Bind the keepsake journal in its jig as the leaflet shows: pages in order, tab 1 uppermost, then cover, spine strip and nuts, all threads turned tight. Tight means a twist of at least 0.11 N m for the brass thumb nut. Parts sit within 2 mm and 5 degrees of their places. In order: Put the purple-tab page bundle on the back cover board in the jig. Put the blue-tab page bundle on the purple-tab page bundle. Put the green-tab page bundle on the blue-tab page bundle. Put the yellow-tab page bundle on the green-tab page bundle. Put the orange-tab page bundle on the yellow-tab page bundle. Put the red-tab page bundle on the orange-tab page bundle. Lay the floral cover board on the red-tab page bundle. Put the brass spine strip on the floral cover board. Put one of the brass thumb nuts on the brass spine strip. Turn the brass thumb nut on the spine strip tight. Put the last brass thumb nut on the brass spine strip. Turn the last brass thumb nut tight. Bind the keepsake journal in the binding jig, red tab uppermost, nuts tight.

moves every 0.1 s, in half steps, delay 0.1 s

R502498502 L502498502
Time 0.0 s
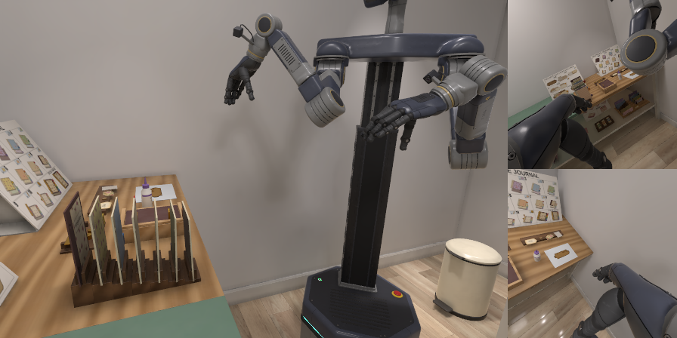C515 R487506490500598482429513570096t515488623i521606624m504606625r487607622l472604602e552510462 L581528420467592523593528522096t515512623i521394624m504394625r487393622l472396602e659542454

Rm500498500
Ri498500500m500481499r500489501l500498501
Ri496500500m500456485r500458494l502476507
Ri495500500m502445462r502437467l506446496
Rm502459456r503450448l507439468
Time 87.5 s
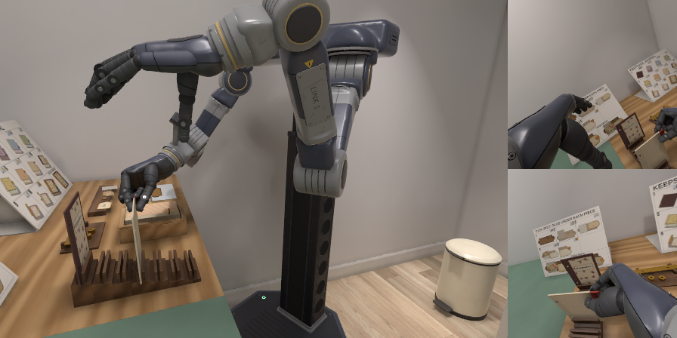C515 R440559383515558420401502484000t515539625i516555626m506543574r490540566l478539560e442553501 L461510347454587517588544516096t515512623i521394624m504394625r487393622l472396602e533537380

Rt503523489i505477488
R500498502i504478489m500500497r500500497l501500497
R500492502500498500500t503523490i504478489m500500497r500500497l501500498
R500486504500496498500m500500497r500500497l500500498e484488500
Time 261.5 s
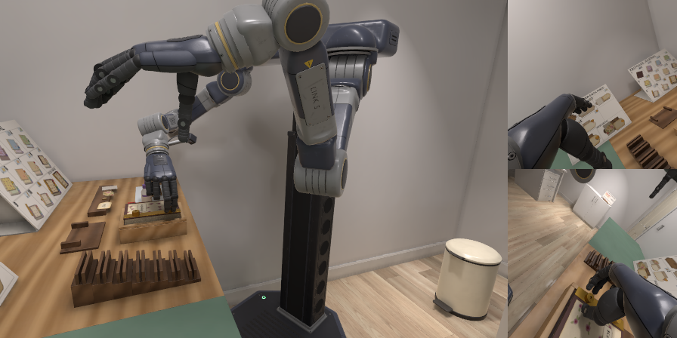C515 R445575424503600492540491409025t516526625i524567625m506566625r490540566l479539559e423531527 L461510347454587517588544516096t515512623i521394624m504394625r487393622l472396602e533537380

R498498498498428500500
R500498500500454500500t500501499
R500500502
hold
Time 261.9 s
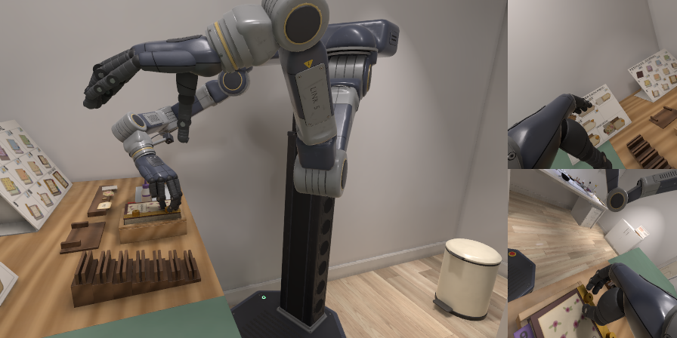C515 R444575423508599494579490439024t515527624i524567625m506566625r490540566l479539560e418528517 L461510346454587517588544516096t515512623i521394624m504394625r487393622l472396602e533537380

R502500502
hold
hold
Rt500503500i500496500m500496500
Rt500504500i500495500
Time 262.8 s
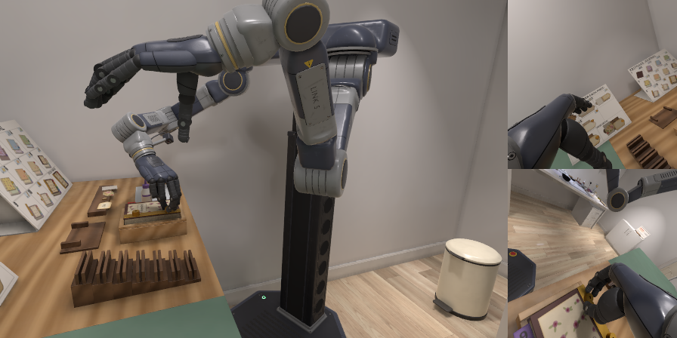C515 R444575423508599494579490439013t515532624i524560626m506560625r490540566l479539560e418528516 L461510347454587517588544516096t515512623i521394624m504394625r487393622l472396602e533537380

Rt500498500i500494500m500500499
Rt501509498i499495498m500496498r500500499l500501499
R500500502t502519493i498492496m499492496r500500497l501500497
Rt502520493m499491496l501500497
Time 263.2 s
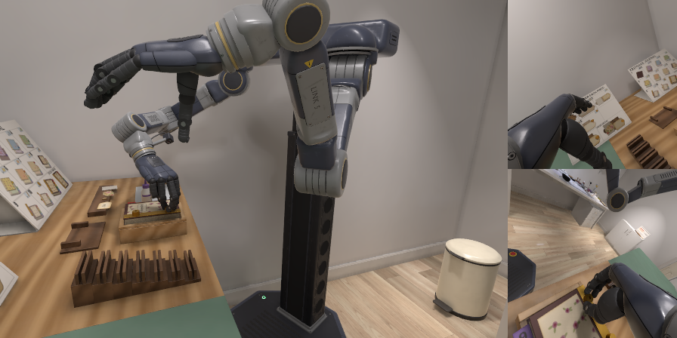C515 R444575423508599494579490439010t515532624i524557626m506558625r490540565l479539559e418528516 L461510347454587517588544516096t515512623i521394624m504394625r487393622l472396602e533537380

R500500502498502500500t502518494i498492497r500500497l501500497
R502498502498516500500i498490496m500491496r500500497l501500497
R502498502500532500500
R502498502500538500500r500500497l500500498
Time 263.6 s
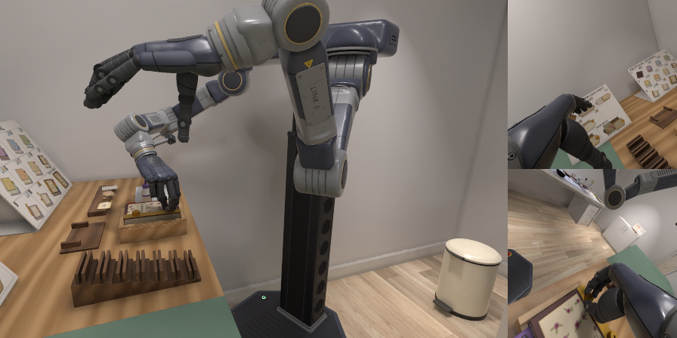C515 R444575423508599493573490433008t515534624i524557625m506558625r491540561l480539555e419528518 L461510347454587517588544516096t515512623i521394624m504394625r487393622l472396602e533537380

R502498504500538500500e510504532
R504498502500538500500i497491497r499500497l500500498
R504498502500538500500
R502498502498538500500t503520493i497490496m499489495r500501498l500501498
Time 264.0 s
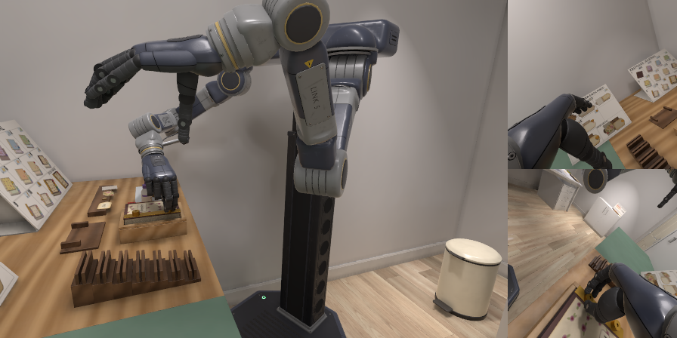C515 R444575423505600492551490415009t514534624i524557625m506558625r490540558l479539553e421530525 L461510347454587517588544516096t515512623i521394624m504394625r487393622l472396602e533537380

R502500502498538500500
R502498502500540500500i498489496l500501499e514512514
R502498502500540500500r499502499l500501499
R502500502500538500500
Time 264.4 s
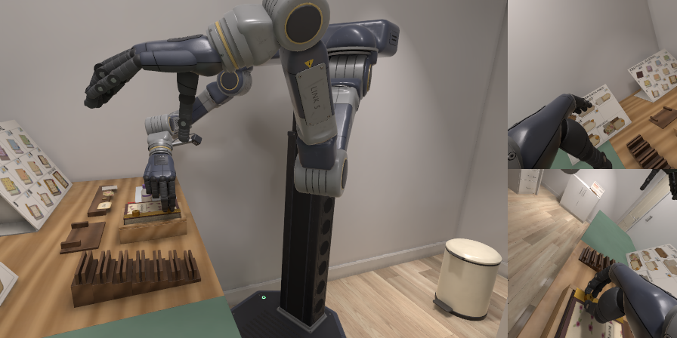C515 R444575423502599490524490403008t514534624i524557625m506558625r491541557l479540551e425532530 L461510347454587517588544516096t515512623i521394624m504394625r487393622l472396602e533537380

R504500502500538500500
R502500502500538500500
R502500502500536500500t505522492m500488495r500501499l500501500
R502498502500524500500t506523491i497488495m500487494
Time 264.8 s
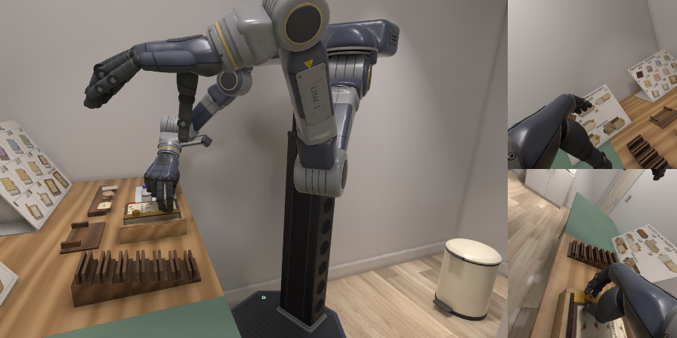C515 R445575423500599489495489401008t513534624i524556625m506559625r490542556l478541551e431540531 L461510347454587517588544516096t515512623i521394624m504394625r487393622l472396602e533537380

Rt506524491
R500500502t506524490m498486493
hold
Rt507525490
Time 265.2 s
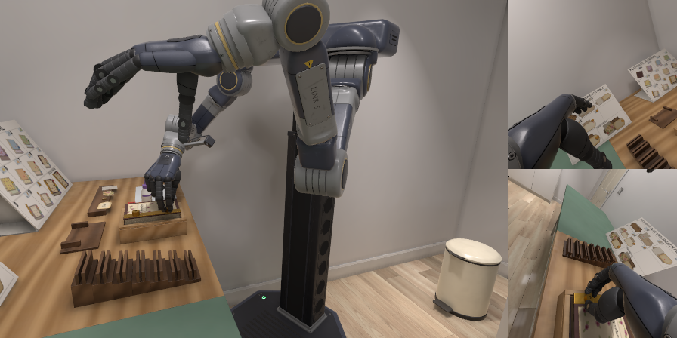C515 R445575423499599489488489401008t513534624i524557625m506559625r490543556l478542551e434543530 L461510347454587517588544516096t515512623i521394624m504394625r487393622l472396602e533537380

hold
Rt503512496i499493498m500493497
Rt499500500i500499500m501500500
Rt500499500i500501500m500502500
Rt500498500i499503500m500503500
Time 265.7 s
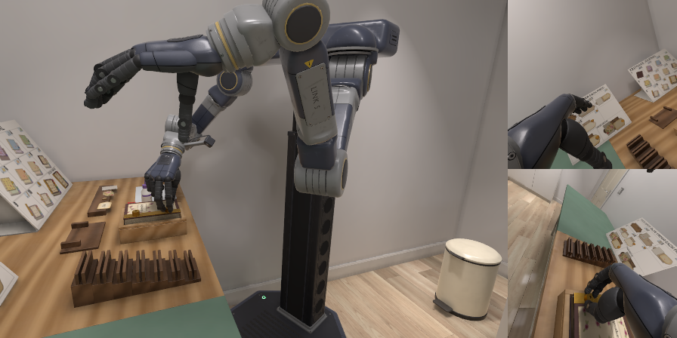C515 R445575423499599489489489401009t514534624i524557626m505559625r490543556l478542551e434543530 L461510347454587517588544516096t515512623i521394624m504394625r487393622l472396602e533537380

Rt500497500i499504500m500503500
Rt500494500i500508500m500506500r500499502l500499501
Rt501495500i500508499r500498506l501497503
Ri500505500m501503500r500498506l500499504
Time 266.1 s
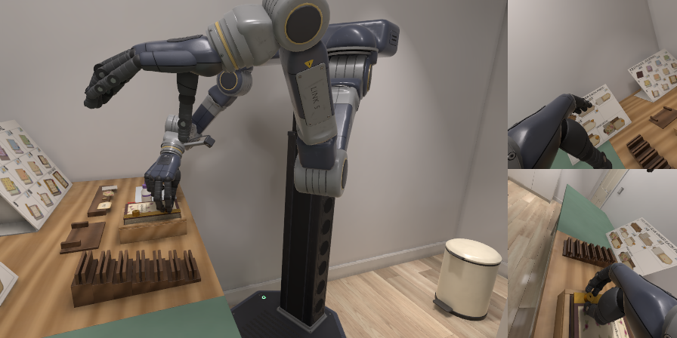C515 R444575423499599490488490401016t513531624i523561626m505562626r490543556l478542551e434543530 L461510347454587517588544516096t515512623i521394624m504394625r487393622l472396602e533537380

Rt502498501i500501500r500497504l501499503
Ri500499500r500500504l501499505
Rt502499501
Rr500501503l500500504
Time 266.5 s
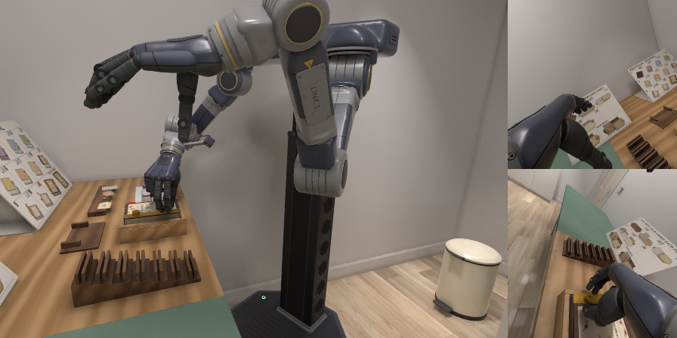C515 R444575423499599490488489401024t514527624i524567626m506566625r490539562l478540555e434543530 L461510347454587517588544516096t515512623i521394624m504394625r487393622l472396602e533537380

Rr500500502
hold
hold
R502500502500470500500
R502498502502442500500
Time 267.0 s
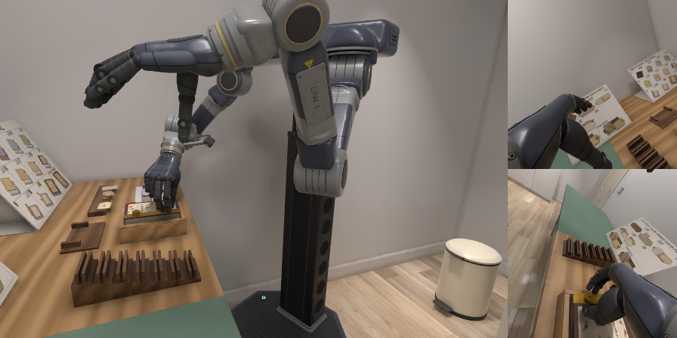C515 R444575423499599490488490401024t515527625i524567625m506566625r490540566l478539560e434543530 L461510347454587517588544516096t515512623i521394624m504394625r487393622l472396602e533537380

R498498500500434500500t501498500
R496498498498434500500
R496498498498432500500t499499500
R498498500500432500500t499500500
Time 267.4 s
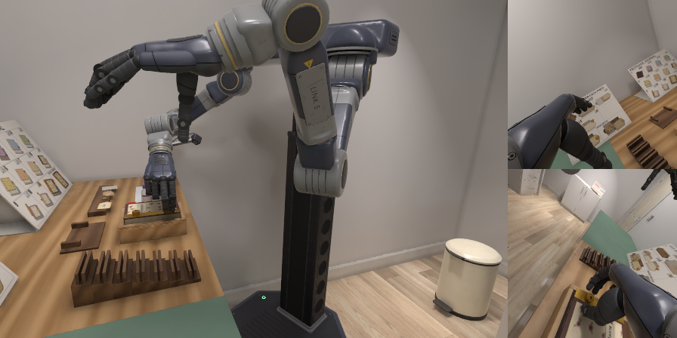C515 R445575424503600491528491404024t516527625i524567625m506566625r490540566l478539560e422529528 L461510347454587517588544516096t515512623i521394624m504394625r487393622l472396602e533537380

R498498500500432500500
R500498500498436500500t499501500
R500498500498460500500
R500500500
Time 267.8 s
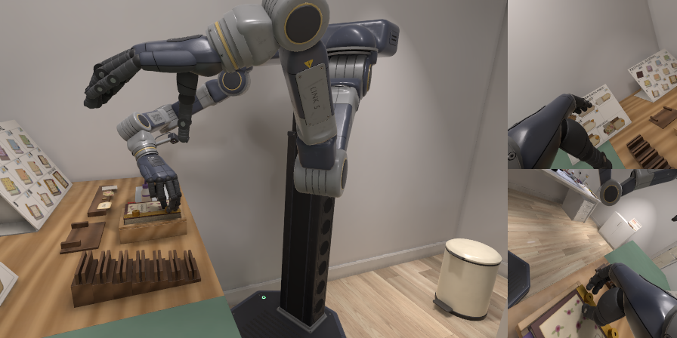C515 R444575423508599493575490435025t516527625i524567625m506566625r490540566l478539560e417526518 L461510347454587517588544516096t515512623i521394624m504394625r487393622l472396602e533537380

hold
hold
R502500502
Rt500503500i500498500m500497500
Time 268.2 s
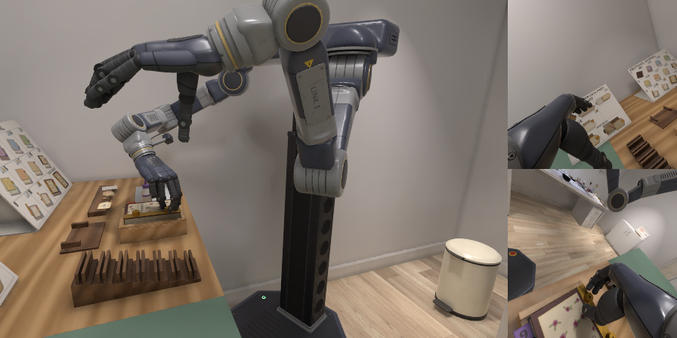C515 R444575423508599494579490439024t515527625i524567625m506566625r490540566l478539560e417526516 L461510347454587517588544516096t515512623i521394624m504394625r487393622l472396602e533537380

Rt500505500i500495500m500495500
R502500502t500506500m500495500
R504500504500514500500t500505500i500495500m500494500
R504498504500530500500t500505500i500495500m500494500
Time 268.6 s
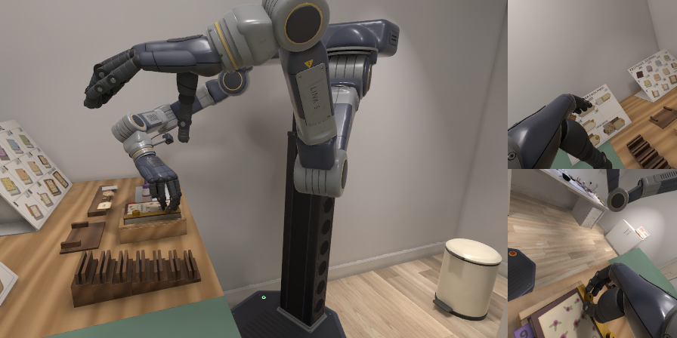C515 R444575423508599494578490438015t515532625i524562625m506562626r490540566l478539560e417526517 L461510347454587517588544516096t515512623i521394624m504394625r487393622l472396602e533537380

R504498504500536500500t501500500i500495500m500499500e508502532
R504500504500538500500i500494500m500500499
R502500504500540500500t501510497i499497499m499493497r500500499l501500499
R502500502498540500500t502521493i498494497m499488495r500500497l501500497e508502528
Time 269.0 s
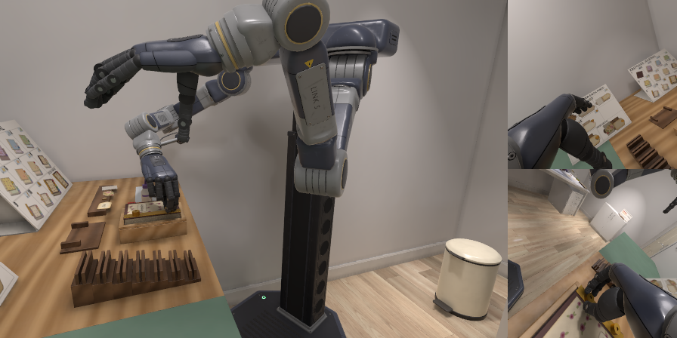C515 R445575424506600492561490421012t515532625i524558626m507561626r490540566l478539560e419526523 L461510347454587517588544516096t515512623i521394624m504394625r487393622l472396602e533537380

R502500502498538500500t503529488i498490495m499483493
R502498502500538500500t503522492i499492497m500487494r500500497l501500497
R502498500500538500500t502518494i499494498r500500497l500500498
R502500500500540500500l500500498
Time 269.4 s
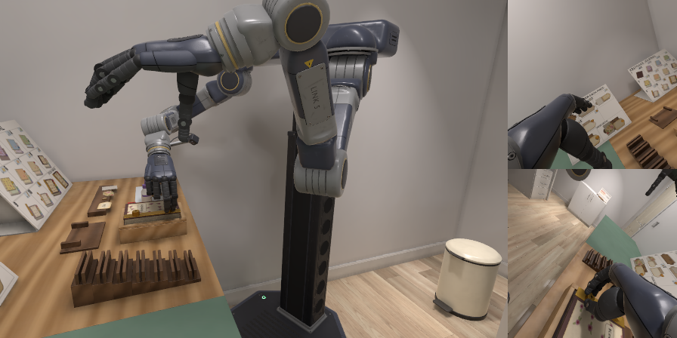C515 R445575424503599490532490406007t515536624i524556625m507561627r490540562l479539556e421527529 L461510347454587517588544516096t515512623i521394624m504394625r487393622l472396602e533537380

R500500502500540500500i499496498r500500497l500500498
R500500502500538500500
R500500500500526500500t504519493i499496498m498484493r500501497l500501498
Rt504522492i498495498m497483492l500501498
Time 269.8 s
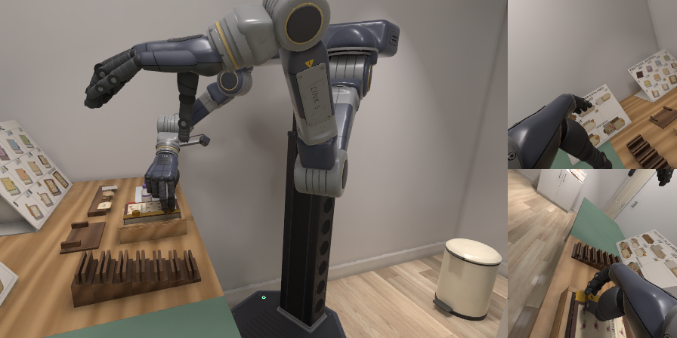C515 R445575424501599490505490401008t513536624i524555624m508562627r490540559l479539554e426534531 L461510347454587517588544516096t515512623i521394624m504394625r487393622l472396602e533537380

R498498502t505525490i498494498m497481491r500501498
Rt505526489i498493497m498481490r500501498l500501498
Rt504522491i499494497m500484492r500501499l500501499
Rt501509498i499497499m501494498
Rt499499500i499500500m501501500r500499501l500499501
